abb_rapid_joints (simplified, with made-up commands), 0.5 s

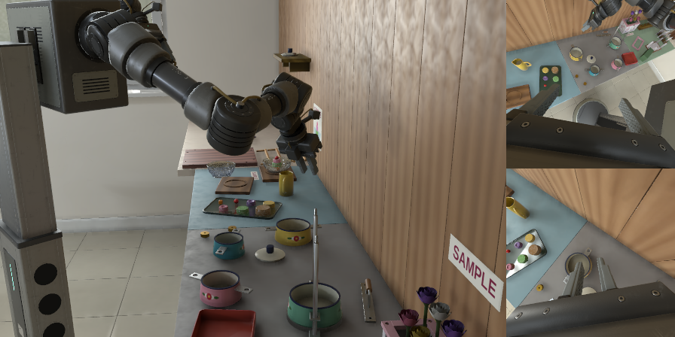R joints 19 60 -15 106 -69 -31 -93, 520 -462 239, 51 8 -85, 22 -97 4, 26. L joints 131 22 -101 144 -35 -3 -33, 323 -10 532, 11 -61 -78, -96 -27 8, 110. Torso joints 928. Base. Camera -499 -1435 659, 62 74 -28, 76 -65 -2
T_ROB_R: MoveAbsJ [19.0,59.6,-15.1,105.5,-69.4,-31.4,-92.6], v10, fine, tool0;
T_ROB_R: g_MoveTo 25.7;
T_ROB_L: MoveAbsJ [130.7,22.1,-101.2,143.8,-34.9,-3.1,-32.7], v10, fine, tool0;
T_ROB_L: g_MoveTo 110.0;
Set_torso [927.8];
Set_base [0.0,0.0,0.0];

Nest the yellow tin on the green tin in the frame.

T_ROB_R: MoveAbsJ [17.1,49.5,-23.4,90.0,-50.3,-35.1,-118.2], v300, fine, tool0;
T_ROB_L: MoveAbsJ [130.6,22.2,-101.2,143.8,-34.9,-3.0,-32.9], v10, fine, tool0;
